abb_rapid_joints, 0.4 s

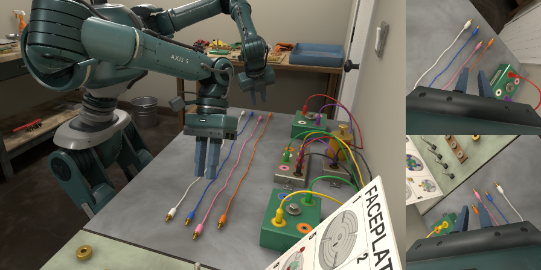R joints 114 41 -125 106 87 -89 -7, 460 -289 128, 5 -44 -90, -91 35 -22, 22. L joints 114 29 -126 102 93 -86 6, 464 224 118, 5 45 -89, 86 43 26, 22. Torso joints 404. Base. Camera 657 -809 484, -33 84 -44, 93 36 0
T_ROB_R: MoveAbsJ [114.5,41.2,-124.5,105.7,87.0,-89.1,-6.9], vmax, fine, tool0;
T_ROB_R: g_MoveTo 22.3;
T_ROB_L: MoveAbsJ [113.9,28.6,-125.9,101.7,93.1,-86.5,5.5], vmax, fine, tool0;
T_ROB_L: g_MoveTo 22.3;
Set_torso [404.1];
Set_base [0.0,0.0,0.0];

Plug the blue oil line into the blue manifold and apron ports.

T_ROB_R: MoveAbsJ [109.7,27.8,-129.5,107.2,85.6,-99.4,-10.7], vmax, fine, tool0;
T_ROB_L: MoveAbsJ [112.8,27.3,-134.3,106.4,88.0,-96.3,-9.1], vmax, fine, tool0;
Set_base [-0.1,0.0,0.0];
